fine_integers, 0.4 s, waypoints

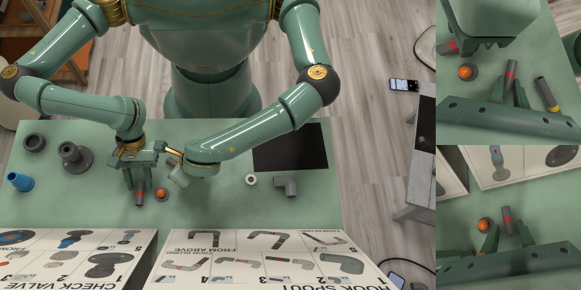R 626 -152 27, 53 0 -85, 1 -100 1, 37. L 577 -47 20, -23 -34 -91, -84 54 1, 19. Base. Camera 893 80 867, -41 -3 -91, -1 100 -3
62568,-15219,2665,30170,219,8656,3728,57653,-4717,2002,13159,-24205,2730,1934,0,0,0

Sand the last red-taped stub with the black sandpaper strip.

62570,-15219,2661,30171,219,8654,3728,57297,-3153,5572,11700,-24914,3601,19,11,10,-1
